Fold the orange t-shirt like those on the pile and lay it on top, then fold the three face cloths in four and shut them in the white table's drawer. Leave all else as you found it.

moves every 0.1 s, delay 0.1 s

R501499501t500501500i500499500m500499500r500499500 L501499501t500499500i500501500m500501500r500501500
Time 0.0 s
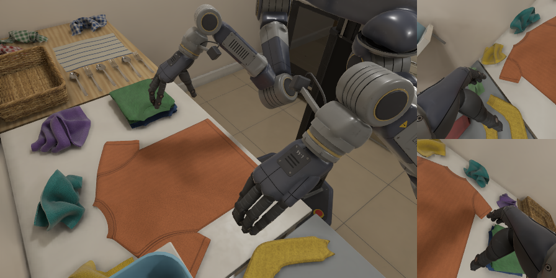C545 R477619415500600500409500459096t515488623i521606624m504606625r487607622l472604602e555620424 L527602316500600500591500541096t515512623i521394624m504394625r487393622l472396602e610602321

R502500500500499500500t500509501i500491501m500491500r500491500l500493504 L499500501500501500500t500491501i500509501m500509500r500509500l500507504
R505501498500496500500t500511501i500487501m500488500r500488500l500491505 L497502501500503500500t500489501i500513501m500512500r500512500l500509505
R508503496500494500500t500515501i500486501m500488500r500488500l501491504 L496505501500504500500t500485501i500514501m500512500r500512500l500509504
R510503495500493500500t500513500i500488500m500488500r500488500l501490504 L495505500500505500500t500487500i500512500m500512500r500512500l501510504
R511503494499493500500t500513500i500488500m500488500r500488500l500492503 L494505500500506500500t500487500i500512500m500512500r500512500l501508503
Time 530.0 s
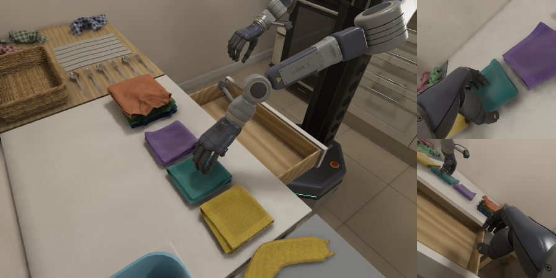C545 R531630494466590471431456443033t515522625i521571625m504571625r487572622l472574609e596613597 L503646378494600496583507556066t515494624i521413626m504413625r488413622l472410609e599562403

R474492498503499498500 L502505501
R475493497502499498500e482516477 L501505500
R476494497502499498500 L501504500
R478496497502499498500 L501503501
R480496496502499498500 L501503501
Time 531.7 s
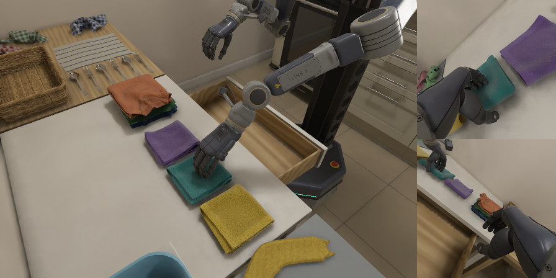C545 R509626490475594477430466437033t515522625i521571625m504571625r487572622l472574609e583629569 L503650378494600496583507556066t515494624i521413626m504413625r488413622l472410609e598566404

hold
L504500502i500499500
L506500503
L508500504e507500495
L508499505499500501500e508500494
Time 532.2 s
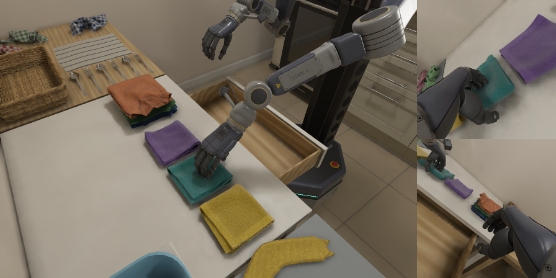C545 R509626490475594477430466437033t515522625i521571625m504571625r487572622l472574609e583629569 L505650379494600496583507556067t515494624i521412625m504412625r488413622l472410609e599565403

L508499506i500501499m499501500
L508500506
L507500505i500502500
L506500504m500502500
L504500503
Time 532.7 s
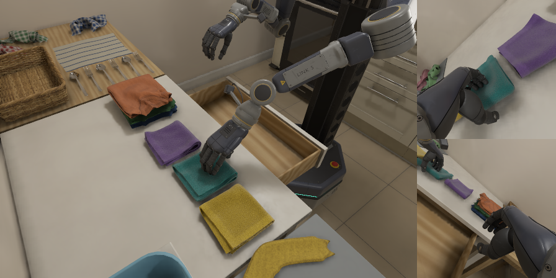C545 R509626490475594477430466437033t515522625i521571625m504571625r487572622l472574609e583629569 L508650381493600495582509556067t515494624i521412625m503412625r488413622l472410609e603564400

hold
hold
L506500504500500501500
L511500508m501502500
L513499509e510501493
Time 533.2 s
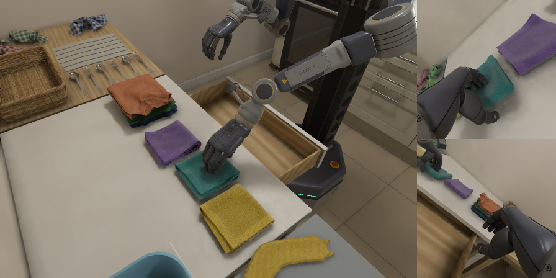C545 R509626490475594477430466437033t515522625i521571625m504571625r487572622l472574609e583629569 L510651383492600495582509556066t515494624i521413625m503412625r488413622l472410609e604563400

L513499508499500500500e512502493
L514500509499500501500
L514500510m500501500
L515500510499500501500
L516501511499500502500i501500500
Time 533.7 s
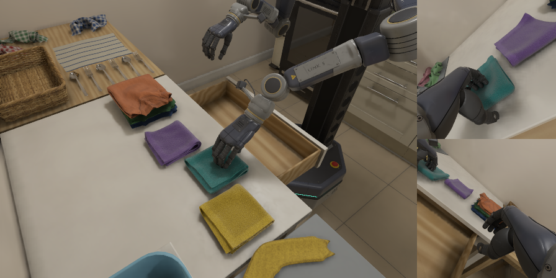C545 R509626490475594477430466437033t515522625i521571625m504571625r487572622l472574609e583629569 L517651388491599494582511556066t515494624i521413625m504413625r488413622l472410609e610562395

L516501511499500502500
L515502510498500503500i500499500
L515503510496500505500m500501500e515512495
L514503510495500506500m500500499e515515496
L513504509495500508500m499500500e517520497
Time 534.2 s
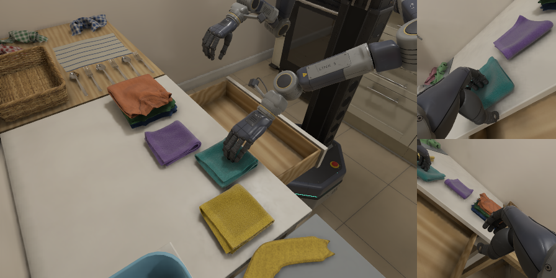C545 R509626490475594477430466437033t515522625i521571625m504571625r487572622l472574609e583629569 L525652393484598488581520555066t515494624i521412625m504413625r488413622l472410609e619566392

L511504507494500509500
L510505506493500510500i500501500
L510505506493500511500m500501500
L509505506493500511500
L507505505492500510500m501501500e512525507
